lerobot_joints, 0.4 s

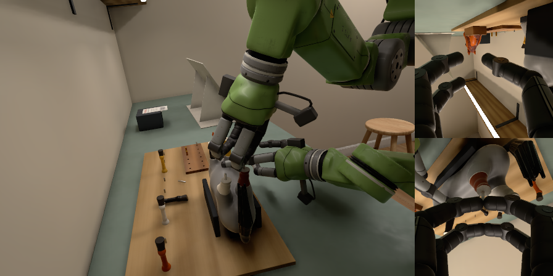R joints -21 14 57 51 101 146 92, 597 -89 160, 24 -27 -93, 75 66 0, 0, tips 18 -7 130, 18 7 130, -18 6 129, -18 -5 129. L joints -29 9 -8 98 78 -55 -144, 489 -213 80, 32 -92 -21, 95 32 6, 21, tips 18 4 145, 18 -33 147, -18 -33 146, -18 109 123. Torso joints 689. Base. Camera 733 260 359, -24 -89 -38, -94 31 -12
{"right_j1.pos": -21.0, "right_j2.pos": 13.6, "right_j3.pos": 56.6, "right_j4.pos": 50.5, "right_j5.pos": 100.5, "right_j6.pos": 145.7, "right_j7.pos": 91.8, "right_grip.pos": 0, "right_thumb_x.pos": 17.8, "right_thumb_y.pos": -7.5, "right_thumb_z.pos": 130.0, "right_index_x.pos": 18.4, "right_index_y.pos": 7.4, "right_index_z.pos": 129.8, "right_middle_x.pos": -18.4, "right_middle_y.pos": 5.5, "right_middle_z.pos": 128.8, "right_ring_x.pos": -18.4, "right_ring_y.pos": -5.1, "right_ring_z.pos": 129.2, "left_j1.pos": -28.8, "left_j2.pos": 9.1, "left_j3.pos": -7.6, "left_j4.pos": 97.5, "left_j5.pos": 78.0, "left_j6.pos": -54.6, "left_j7.pos": -143.9, "left_grip.pos": 17, "left_thumb_x.pos": 18.4, "left_thumb_y.pos": 4.3, "left_thumb_z.pos": 145.1, "left_index_x.pos": 18.4, "left_index_y.pos": -32.9, "left_index_z.pos": 146.8, "left_middle_x.pos": -18.4, "left_middle_y.pos": -32.8, "left_middle_z.pos": 146.5, "left_ring_x.pos": -18.4, "left_ring_y.pos": 108.9, "left_ring_z.pos": 122.6, "t1.pos": 688.5, "forward.pos": 0.0, "left.pos": 0.0, "turn_left.pos": 0.0}

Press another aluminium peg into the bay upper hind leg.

{"right_j1.pos": -20.9, "right_j2.pos": 14.1, "right_j3.pos": 55.9, "right_j4.pos": 50.6, "right_j5.pos": 101.0, "right_j6.pos": 145.2, "right_j7.pos": 92.3, "right_grip.pos": 0, "right_thumb_x.pos": 18.8, "right_thumb_y.pos": 10.1, "right_thumb_z.pos": 116.5, "right_index_x.pos": 18.4, "right_index_y.pos": -19.1, "right_index_z.pos": 107.3, "right_middle_x.pos": -18.4, "right_middle_y.pos": -19.5, "right_middle_z.pos": 108.4, "right_ring_x.pos": -18.4, "right_ring_y.pos": 19.9, "right_ring_z.pos": 107.7, "left_j1.pos": -28.3, "left_j2.pos": 9.7, "left_j3.pos": -8.4, "left_j4.pos": 95.5, "left_j5.pos": 80.3, "left_j6.pos": -55.5, "left_j7.pos": -141.8, "left_grip.pos": 17, "left_thumb_x.pos": 18.4, "left_thumb_y.pos": 4.8, "left_thumb_z.pos": 145.3, "left_index_x.pos": 18.4, "left_index_y.pos": -33.0, "left_index_z.pos": 146.7, "left_middle_x.pos": -18.4, "left_middle_y.pos": -33.1, "left_middle_z.pos": 146.7, "left_ring_x.pos": -18.4, "left_ring_y.pos": 107.4, "left_ring_z.pos": 124.0, "t1.pos": 687.7, "forward.pos": 0.1, "left.pos": -0.1, "turn_left.pos": 0.0}
